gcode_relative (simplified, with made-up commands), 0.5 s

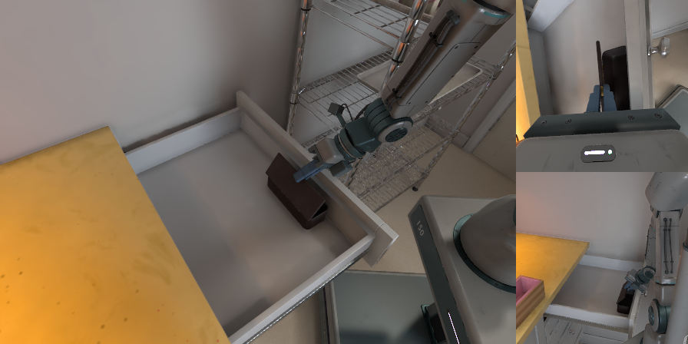R 432 -167 108, 63 3 -77, -66 -49 -56, 5. Camera 521 281 651, 2 -64 -77, -100 -5 2

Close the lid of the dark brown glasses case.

G91 G1 X-5.2 Y-4.3 Z7.8 A0.2 B0.0 C-0.1 S17.5
